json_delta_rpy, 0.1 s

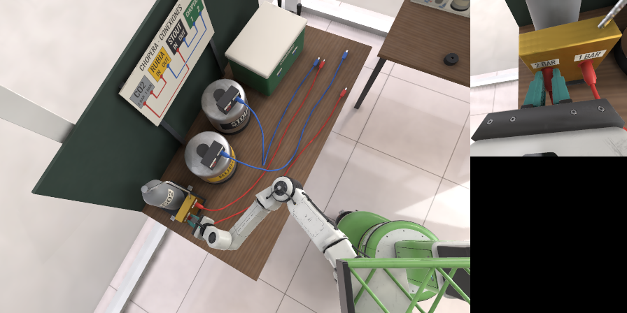R 952 -211 104, 69 -40 -61, -50 -87 0, 17. Base. Camera 534 -130 1436, 15 -26 -95, -99 2 -16

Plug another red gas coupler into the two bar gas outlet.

{"arm": {"position": {"x": 1.0, "y": -0.5, "z": 0.1}, "grip": 0.00}}
